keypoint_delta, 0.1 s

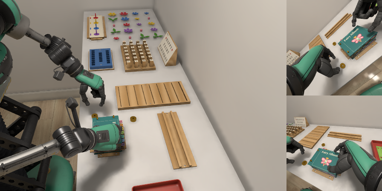R -110 638 604, -14 74 66, 98 0 21, 38, tips 15 11 125, 15 84 126, 6 43 74, -10 41 66, -21 40 60. L -175 649 767, -1 100 -6, -100 -1 3, 21, tips 15 -21 124, 15 -72 125, 6 -43 74, -10 -40 66, -21 -39 60. Base. Camera 719, 1 62 78, 100 -2 0

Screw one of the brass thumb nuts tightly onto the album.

R500500500495500500504500502t500498500i500501500m500500500r500500500l500500500 L498526491496501512505501512t500501500i500499500m500500500r501500500l500500500 B500500500
